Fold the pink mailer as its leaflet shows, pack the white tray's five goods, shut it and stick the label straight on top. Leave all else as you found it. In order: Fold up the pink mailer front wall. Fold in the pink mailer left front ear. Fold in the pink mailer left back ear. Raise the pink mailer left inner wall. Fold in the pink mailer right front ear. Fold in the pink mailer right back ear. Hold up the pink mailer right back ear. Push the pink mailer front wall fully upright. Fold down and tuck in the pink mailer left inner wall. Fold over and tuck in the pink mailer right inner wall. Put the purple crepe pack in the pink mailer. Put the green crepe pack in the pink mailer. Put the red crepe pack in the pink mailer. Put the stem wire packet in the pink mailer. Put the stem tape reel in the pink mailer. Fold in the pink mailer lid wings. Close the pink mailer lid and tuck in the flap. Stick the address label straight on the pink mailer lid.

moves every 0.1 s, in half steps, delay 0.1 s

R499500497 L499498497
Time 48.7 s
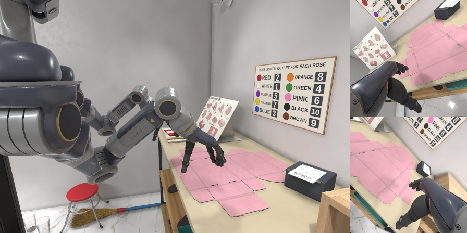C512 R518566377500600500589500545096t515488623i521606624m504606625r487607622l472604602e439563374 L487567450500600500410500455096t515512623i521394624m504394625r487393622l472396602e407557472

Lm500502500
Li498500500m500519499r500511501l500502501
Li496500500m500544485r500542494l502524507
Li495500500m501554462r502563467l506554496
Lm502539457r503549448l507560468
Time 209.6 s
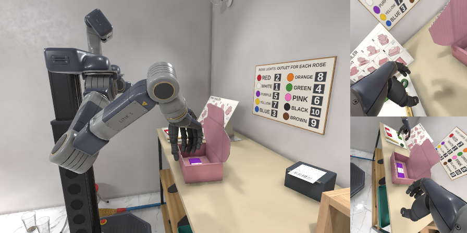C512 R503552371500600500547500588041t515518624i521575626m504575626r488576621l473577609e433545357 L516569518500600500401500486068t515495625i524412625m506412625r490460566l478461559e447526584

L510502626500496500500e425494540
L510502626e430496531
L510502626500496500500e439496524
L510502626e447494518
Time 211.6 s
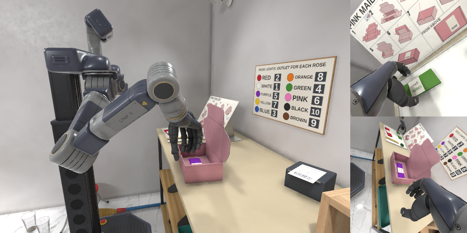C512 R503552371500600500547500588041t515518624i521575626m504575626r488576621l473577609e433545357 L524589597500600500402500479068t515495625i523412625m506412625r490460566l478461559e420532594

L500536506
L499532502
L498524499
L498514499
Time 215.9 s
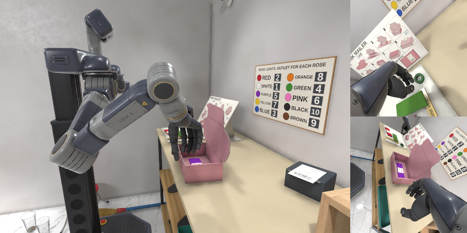C512 R503553371500600500547500588041t515518624i521575626m504575626r488576621l473577609e433545357 L519570542500600500401500484001t515463625i524446626m506447626r490460566l479461560e435525591

L490504516498500499500t500515500i500483501m500482500
L485508527496500499500t500523500i500477500m500475500
L480512533496500499500t500526500i499478500m500476500
L480512535496502499500t500519500i500480499m500481500
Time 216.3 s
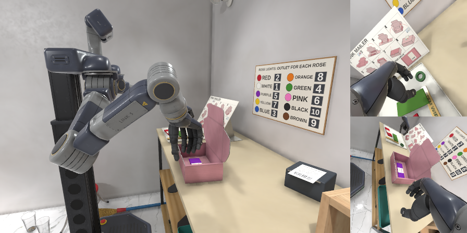C512 R503553371500600500547500588041t515518624i521575626m504575626r488576621l473577609e433545357 L517571546500600499401500484038t515480625i524428627m507426626r490460566l479461560e431526593

L479514537496502501500i500487499
L481518538496500501500e456506511
L482522536496500499500
L483526530496500499500
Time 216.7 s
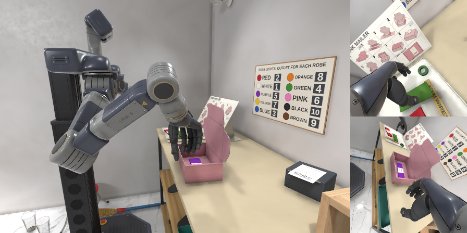C512 R503553371500600500547500588041t515518624i521575626m504575626r488576621l473577609e433545357 L513575553501600496401500484068t515495625i524412626m507412626r490460566l479461560e421528595

L489530520
L492534512
L496536507
L496534505
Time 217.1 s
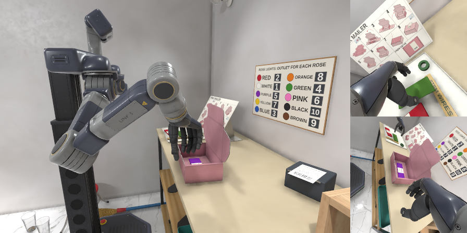C512 R503552371500600500547500588041t515518624i521575626m504575626r488576621l473577609e433545357 L511582557501600494401500484068t515495625i524411626m507411626r490460566l479461560e415532594

L497530501
L498524499498502499500
hold
L497502501500500500500
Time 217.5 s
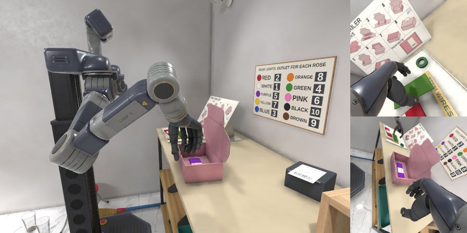C512 R503552371500600500547500588041t515518624i521575626m504575626r488576621l473577609e433545357 L511588557501600494401500485068t515495625i524411626m507411626r490460566l479461560e414536593

hold
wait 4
L500498500
hold
hold
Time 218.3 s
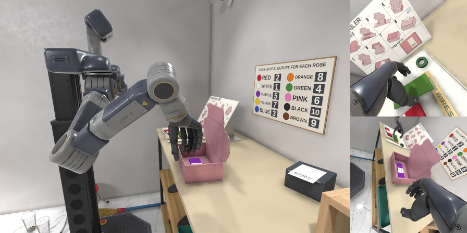C512 R503552371500600500547500588041t515518624i521575626m504575626r488576621l473577609e433545357 L511588557501600494401500485068t515495625i524411626m507411626r490460566l479461560e414536593

L497512501e500500500
L497524501e499506497
L496532501e496516494
L496534501501500498500e494518492
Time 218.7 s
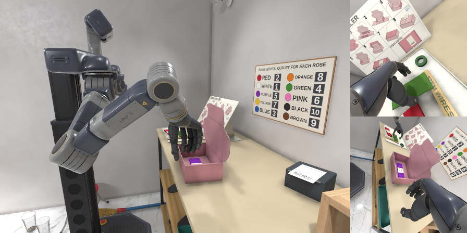C512 R503552371500600500547500588041t515518624i521575626m504575626r488576621l473577609e433545357 L511591557501600494401500485068t515495625i524411626m507411626r490460566l479461560e414537593

L497530501
L498522499
L498512499
hold
